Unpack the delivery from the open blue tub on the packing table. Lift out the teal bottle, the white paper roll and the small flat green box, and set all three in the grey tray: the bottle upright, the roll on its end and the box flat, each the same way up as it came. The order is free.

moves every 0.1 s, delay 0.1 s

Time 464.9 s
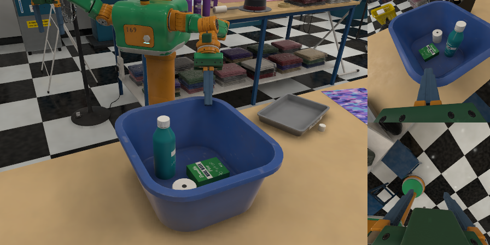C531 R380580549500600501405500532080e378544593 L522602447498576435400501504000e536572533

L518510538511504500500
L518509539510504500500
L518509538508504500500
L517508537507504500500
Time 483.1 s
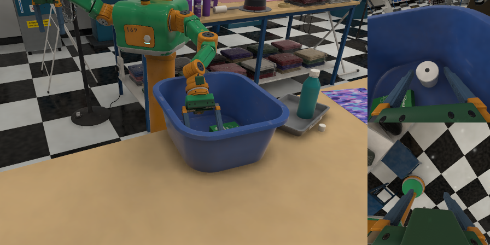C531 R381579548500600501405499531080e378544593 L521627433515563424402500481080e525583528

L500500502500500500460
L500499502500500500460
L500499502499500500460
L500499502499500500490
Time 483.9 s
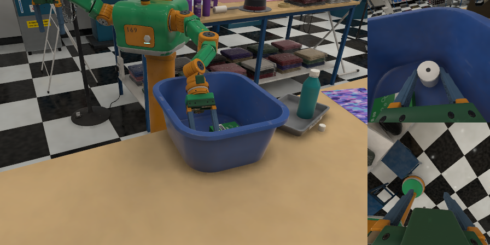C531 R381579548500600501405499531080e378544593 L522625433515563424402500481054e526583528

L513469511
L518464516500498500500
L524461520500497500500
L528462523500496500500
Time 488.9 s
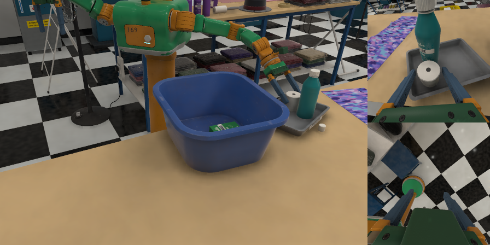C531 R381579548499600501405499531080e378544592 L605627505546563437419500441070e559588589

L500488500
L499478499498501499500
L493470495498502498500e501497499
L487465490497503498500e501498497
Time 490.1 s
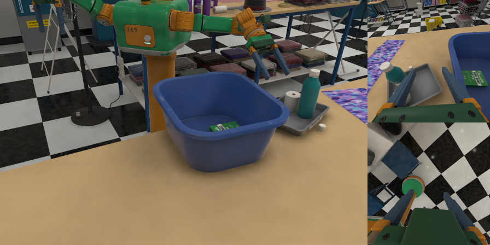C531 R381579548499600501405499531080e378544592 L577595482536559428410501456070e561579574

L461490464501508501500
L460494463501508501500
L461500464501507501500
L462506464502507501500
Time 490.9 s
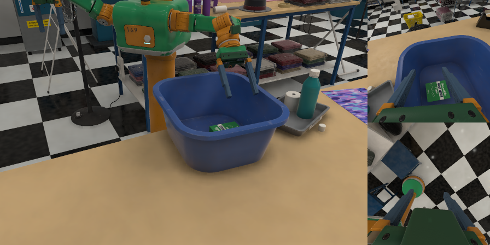C531 R381579548499600501405499532080e378544593 L544598449519566428403500475070e546571542

L479519480503504501500
L484516483502504500500
L488512487501503500500
L492508491501502500500
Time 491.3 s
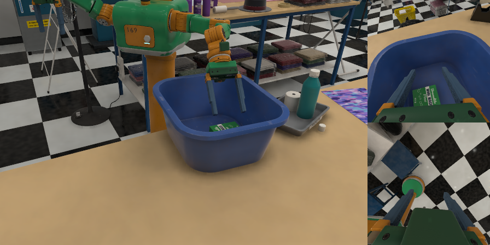C531 R381579548499600501405499531080e378544593 L536607440514570430402500481070e535571533

L496504496
L499500499
hold
hold
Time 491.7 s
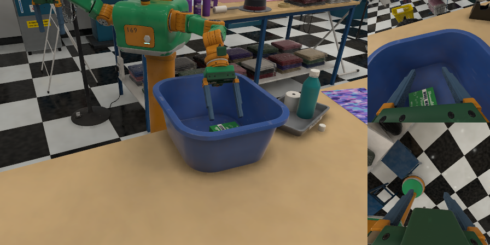C531 R381579548499600501405499531080e378544593 L534608438513571431402500482070e530572530

hold
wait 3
L500500503
hold
hold
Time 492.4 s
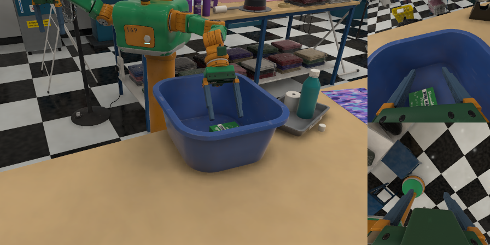C531 R381579548500600501405499531080e378544593 L534608438513571430402500482070e531572530

L500499501
L500504502500500500460
L499512502500500500460
L500521502500500500460
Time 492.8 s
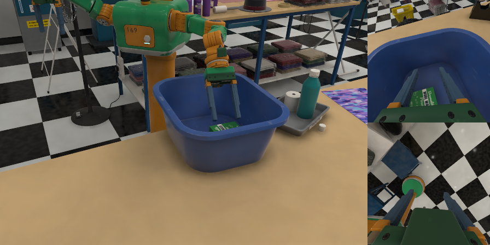C531 R381579548500600501405499531080e378544593 L534610438513571431402500482044e531572530

L500527502500500500467
L500531503
L499532503
L498529503
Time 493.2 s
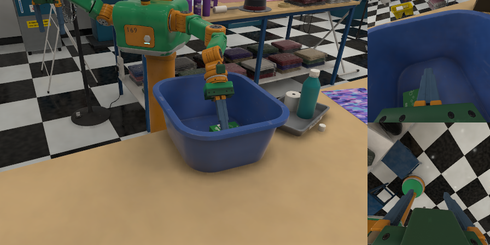C531 R381579548500600501405499531080e378544593 L534622438514571431402500481000e532577531

L498524504501500501500
L496517509503500501500
L493509516505500501500
L490503522507500501500
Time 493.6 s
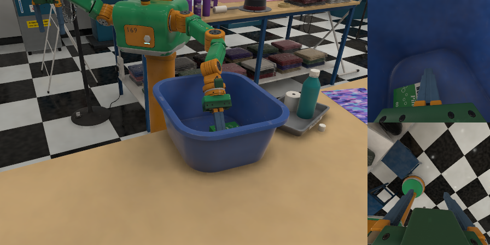C531 R381579548500600501405499531080e378544593 L533632440513573432402500481000e532581531

L490501524509500501500
L490500524509500502500
L489500524509500502500
L489500524508500502500
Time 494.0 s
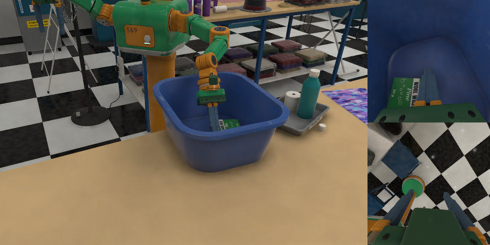C531 R381579548500600501405499532080e378544593 L529632450511580441402500481000e536580533

L489500524508500502500
L489499522509500502500
L491499519508500501500
L493495513505500501500
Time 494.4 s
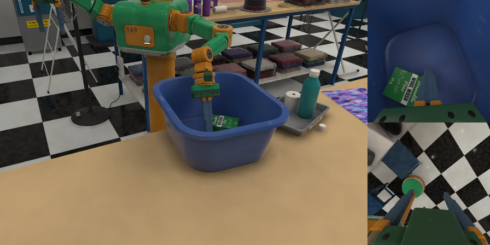C531 R381579548499600501405499531080e378544593 L524632459509587451402500481000e539578535

L498487505
L501481499
L501480497501500500500
L501485498
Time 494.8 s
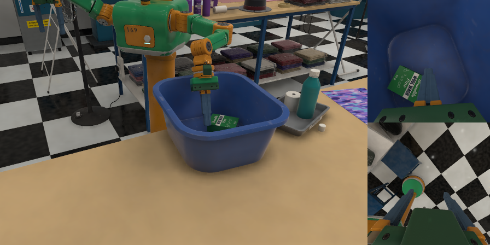C531 R381579548499600501405499531080e378544593 L523626460508588454402500481000e539576535

L500493500
hold
hold
L502499502500496500540
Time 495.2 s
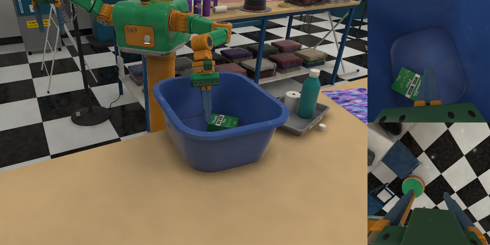C531 R381579548500600501405499531080e378544593 L523624460508589454402500481000e538575534

L504499503500492500540
L505499504500490500540
L506499505500488500540
L507498507500485500534
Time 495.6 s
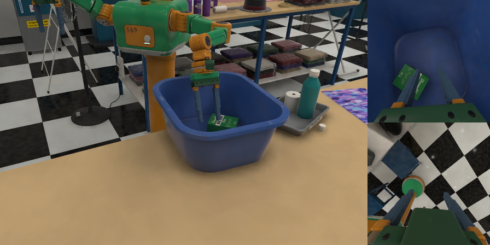C531 R381579548500600501405499532080e378544593 L525624461514589456405500469057e537575534

L507498507499483500500
L508499507500482500500
L508499507500482500500
L508498507500482500500e492495496
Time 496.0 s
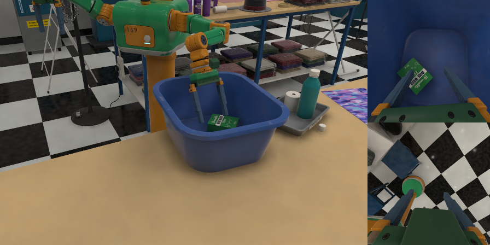C531 R381579548499600501405499531080e378544593 L529623463525589461416500446080e536574533

L508498508500482500500
L508498508500482500500
L508499508500483500500
L507499508500483500500
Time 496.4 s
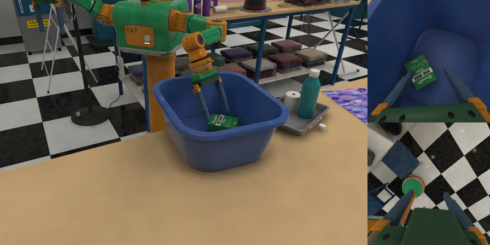C531 R381579548499600501405499531080e378544593 L532623466534589469434499425080e533573531

L507499508500483500500
L507499507500484500500
L506499507500486500500
L505498506500489500500
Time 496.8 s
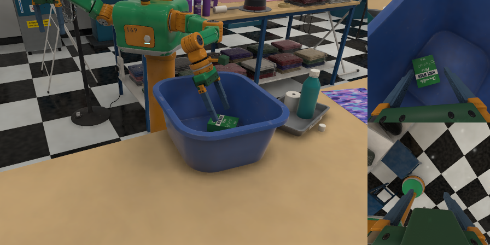C531 R381579548499600501405499531080e378544593 L535622469540589479454500411080e529572529

L504498505500491500500
L503499504500492500500
L502500504500494500500
hold
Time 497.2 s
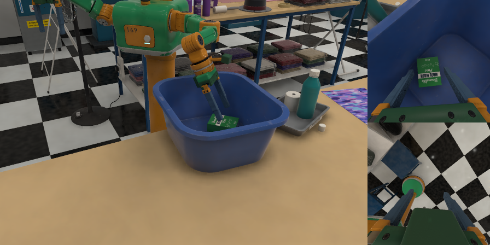C531 R381579548499600501405499531080e378544593 L537622470542589485467500406080e526572528

hold
hold
L500508502500499500500
L500516503500498500500
L500520503
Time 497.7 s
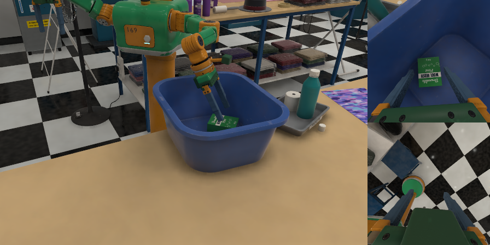C531 R381579548500600501405499531080e378544593 L537624471543589486469500405080e526573528

L500520502
L500516502
L500511502
L500506502
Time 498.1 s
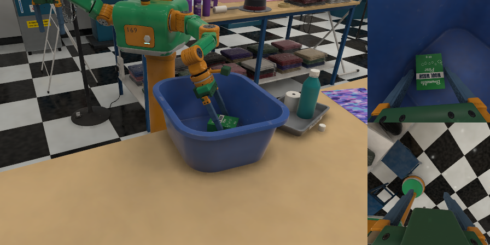C531 R381579548500600501405499531080e378544593 L537632471543589486470500405080e526577528

hold
hold
L499500501500500501460
L500500501500500500460
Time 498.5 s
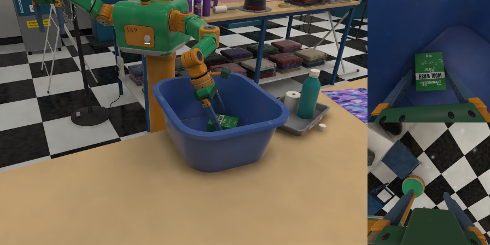C531 R381579548500600501405499531080e378544593 L537634471543589486470500405080e527577528

L500499502500500500460
L500499502500500500490
L500498501500500500490
L500489501500500500490
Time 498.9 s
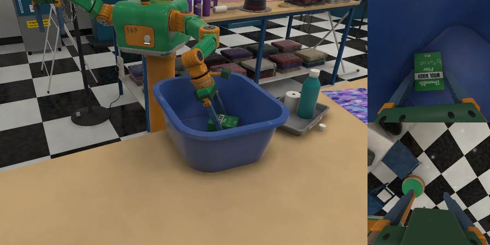C531 R381579548500600501405499531080e378544593 L537634471543589487470500405067e526577528

L499478501
L498468501500501500500
L497460500500503499500
L498453500499505499500
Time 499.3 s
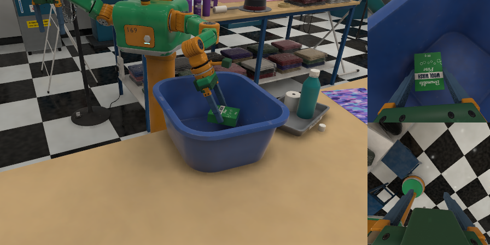C531 R381579548499600501405499531080e378544593 L536623471542590486468500405067e526574528

L500448500500507499500
L507448503500508499500
L516451506500509499500
L528459509500509499500
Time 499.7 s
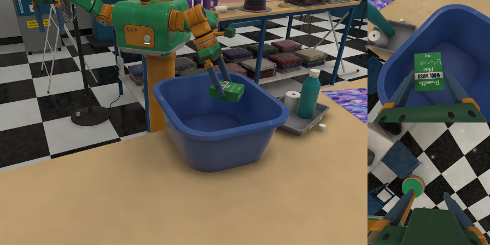C531 R381579548500600501405499531080e378544593 L538601470540590481458500409067e525564529

L538468512500509499500
L546479515500508498500
L549489516500507498500
L550500516500507499500
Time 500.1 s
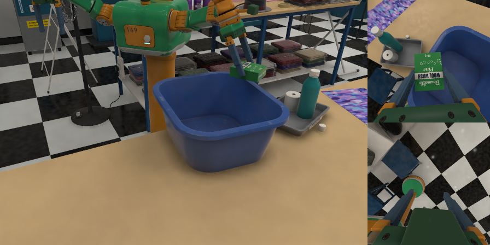C531 R381579548500600501405499531080e378544593 L555589475537590475446499416067e533558535

L550508516500506499500
L548517515501506499500
L544525514501506498500
L538532511500507498500
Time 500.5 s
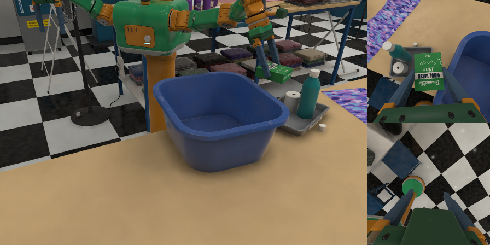C531 R381579548500600501405499532080e378544593 L576594482534590472438499422067e544562542

L532537509500507499500
L524539507500506500500
L516538505499505500500
L509534503499503500500
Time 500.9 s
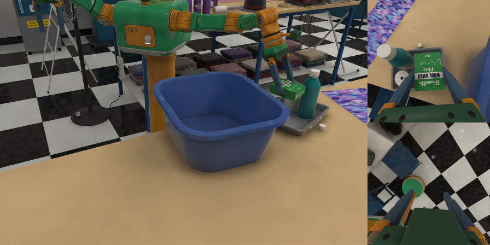C531 R381579548500600501405499531080e378544593 L589611485532590469431500428067e551570548

L504529503500502500500
L501522503500502500500
L500516502
L500508502
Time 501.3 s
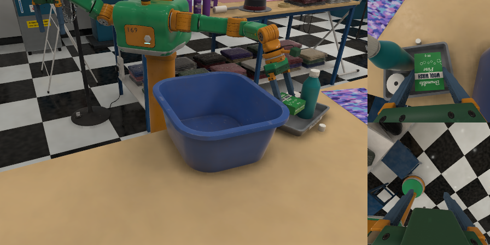C531 R381579548500600501405499532080e378545593 L591622485532589468429500430067e554574552

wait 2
L499499501
hold
L499503501
L498510502
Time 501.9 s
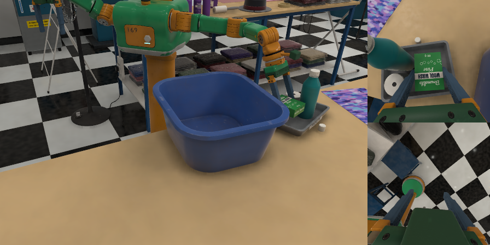C531 R381579548499600501405499531080e378544593 L591624485531589468429500430067e554575552

L498514502
L498515502
L499513502
L499510502
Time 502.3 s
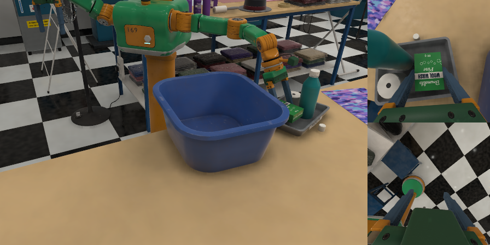C531 R381579548499600501405499531080e378544593 L591630485532589468429500430067e554576552

L499508502
L499506502
L499503501
hold
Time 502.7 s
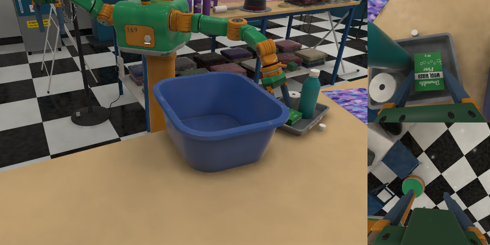C531 R381579548500600501405499531080e378544593 L591633485532589467429499430067e554577553

hold
L500502501501500500514
hold
hold
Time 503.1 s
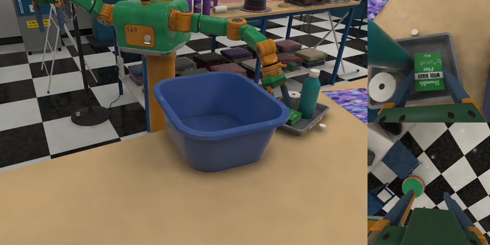C531 R381579548500600501405499532080e378544592 L591634486531589467429499430075e554577552

L499499501
L498497502500501499500
L495492506501503500500
L491487509501506501500
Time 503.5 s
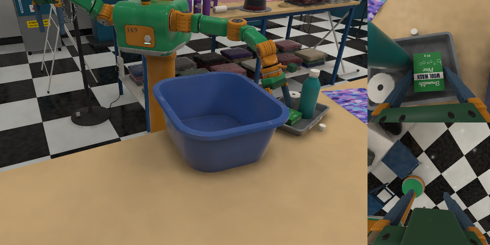C531 R381579548499600501405499531080e378544593 L591634485531589468428500430080e554577553

L488483512502510502500
L486480515502512502500
L483478516503514502500
L482478517503516502500
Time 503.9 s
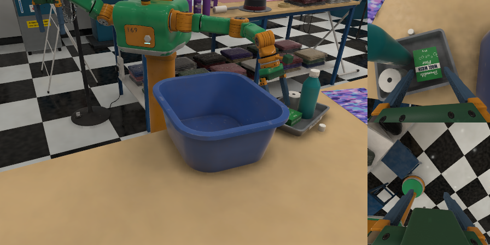C531 R381579548499600501405499531080e378544593 L586627490525591466420500440080e557576559

L481479518503517502500
L481481518504518502500e503504510
Re501502499 L480482519504518501500e502505507
L478483519504517501500
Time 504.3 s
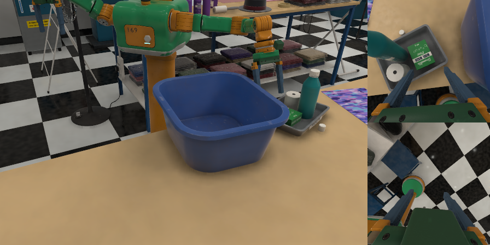C531 R381579548500600501405499532080e378545592 L578618497514592465407500462080e559577566

L476484520504517501500
L474484520503518501500
L473486519503518501500
L471488517504518501500
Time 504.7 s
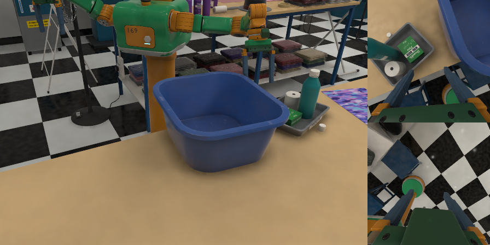C531 R381579548499600501405499531080e378545592 L568610505505594466401501488080e560579570

L471490512504517501500
L471492508504517501500
L474494502504516501500
L478496498503514501500
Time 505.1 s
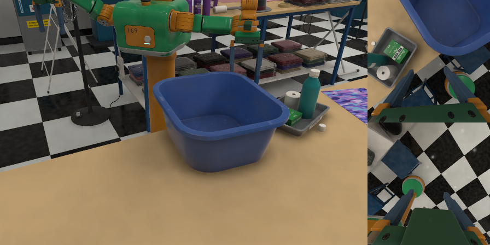C531 R381579548499600501405499531080e378545592 L556606510497595470401501514080e560578570

L482498495502512500500
L486499494502510500500
L489500494501507500500
L492501494500505500500
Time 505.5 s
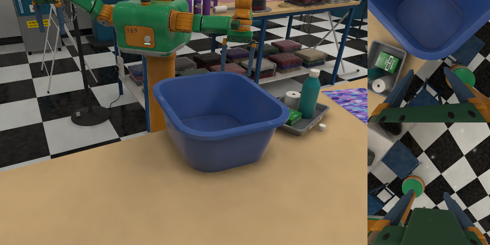C531 R381579548499600501405499532080e378545592 L549605508492596475405500532080e559576564

L496501496
hold
hold
L499499501500500500500
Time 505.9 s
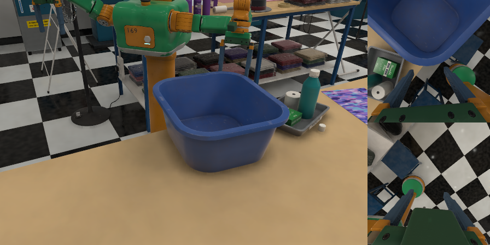C531 R381579548499600501405499532080e378545592 L547605506491597476407500536080e558575562

hold
hold
L498500497
L496499493
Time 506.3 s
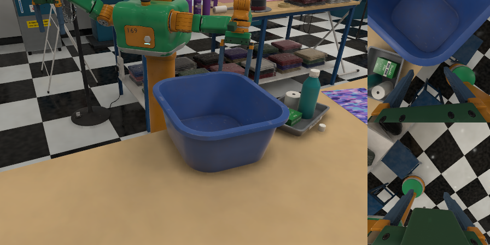C531 R381579548500600501405499532080e378545592 L546605505491597476407500536080e558575562

L495499489499500501500
L494499487497500501500
L493499485495499501500
L491498483494499502500
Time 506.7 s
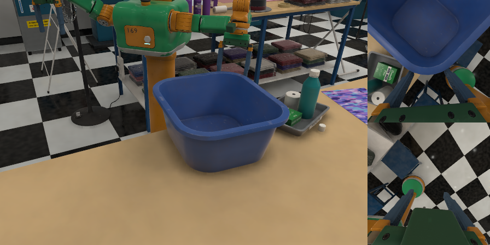C531 R381579548499600501405499531080e378545592 L544605500490596474407500536080e557574559

L490498480494499502500
L489498478493499502500
L488498476492499503500
L487498474492499503500e496496494
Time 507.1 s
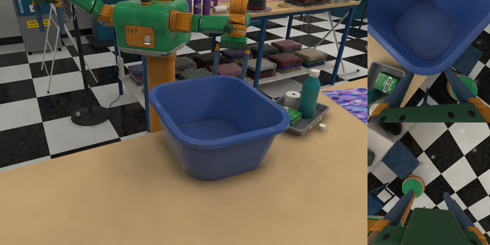C531 R381579548499600501405499531080e378545592 L540605491487593465406500534080e556574556

L487498472491498503500e495496493
L486497470490498503500e494496492
L485497468489498503500
L483496466488499504500
